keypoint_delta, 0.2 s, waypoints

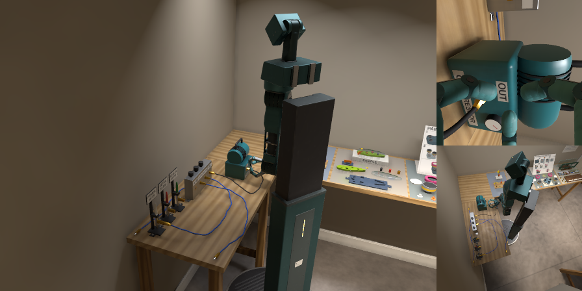R 193 990 1830, -86 22 46, 8 -83 55, 31, tips 0 -24 136, 20 12 137, -21 12 136. Base. Camera 1930, 0 43 90, 100 -1 0

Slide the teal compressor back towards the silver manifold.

R503461518510521498493524485t500501500i500500500m500500500 B500500500
